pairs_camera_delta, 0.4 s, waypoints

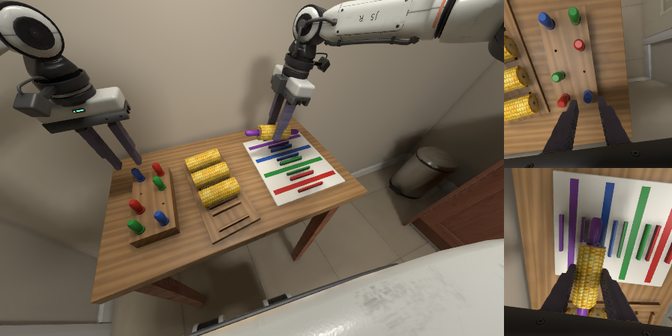R 67 -113 535, -22 69 69, 33 72 -61, 42. L -310 -17 431, 0 66 75, -93 28 -24, 34. Base. Head -16 49. Camera 421, 0 -66 -75

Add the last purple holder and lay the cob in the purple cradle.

R: position x=+21 y=-35 z=+43 rotation rx=+3.4 ry=+7.8 rz=-9.9 grip=-2 | L: position x=+0 y=+0 z=+0 | base forward=+0 left=+0 turn_left=+0.0
